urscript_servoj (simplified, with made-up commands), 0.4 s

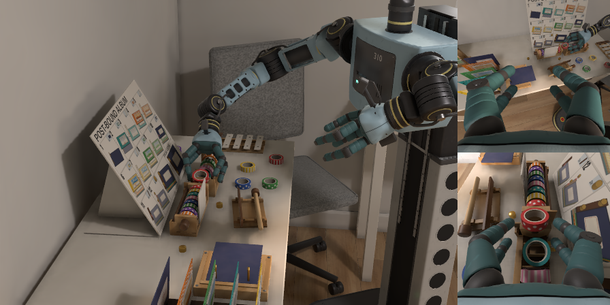R joints 47 51 -65 92 -75 36 -143, 547 -112 56, 34 74 -58, 91 -42 0, 58, tips 19 -37 131, 19 37 131, -19 37 131, -19 -46 131. L joints 63 126 -59 132 150 -40 38, 399 330 318, 65 -54 -53, -64 -77 0, 56, tips 19 36 131, 19 -36 131, -19 -36 131, -19 36 131. Torso joints 683. Base. Camera 943 1350 814, -28 -87 -42, -95 31 0
right: servoj([0.8134, 0.8947, -1.1405, 1.5980, -1.3088, 0.6306, -2.4896])
right: rq_move(123)
right: set_thumb([0.019, -0.037, 0.131])
right: set_index([0.019, 0.037, 0.131])
right: set_middle([-0.019, 0.037, 0.131])
right: set_ring([-0.019, -0.046, 0.131])
left: servoj([1.0913, 2.2040, -1.0255, 2.3038, 2.6108, -0.6906, 0.6574])
left: rq_move(126)
left: set_thumb([0.019, 0.036, 0.131])
left: set_index([0.019, -0.036, 0.131])
left: set_middle([-0.019, -0.036, 0.131])
left: set_ring([-0.019, 0.036, 0.131])
set_torso([0.683])
set_base([0.000, 0.000, 0.0000])

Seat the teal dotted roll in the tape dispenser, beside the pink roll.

right: servoj([0.8702, 0.9258, -1.1839, 1.6289, -1.3925, 0.6830, -2.3781])
right: rq_move(125)
right: set_thumb([0.019, -0.036, 0.131])
right: set_ring([-0.019, -0.037, 0.131])
left: servoj([1.0899, 2.2025, -1.0250, 2.3028, 2.6099, -0.6900, 0.6578])
left: rq_move(125)
left: set_thumb([0.019, 0.037, 0.131])
left: set_index([0.019, -0.037, 0.130])
left: set_ring([-0.019, 0.037, 0.131])
set_base([0.000, 0.000, -0.0003])
